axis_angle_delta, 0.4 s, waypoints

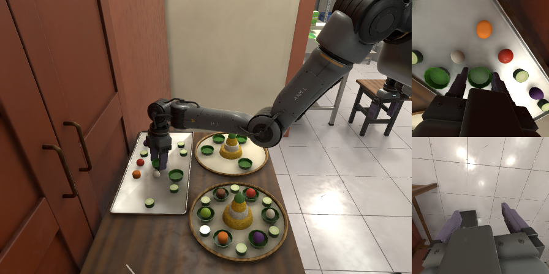R 418 -348 851, 0 0 -100, 0 -100 0, 94. L 337 694 829, -5 14 -99, 93 37 0, 55. Base. Camera -469 709 1462, 81 -20 -55, -24 -97 0

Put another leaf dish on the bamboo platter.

right position: 0.0 0.0 0.0
left position: -1.1 -3.8 2.7; gripper: 5.1
base: 0.0 0.0 0.0
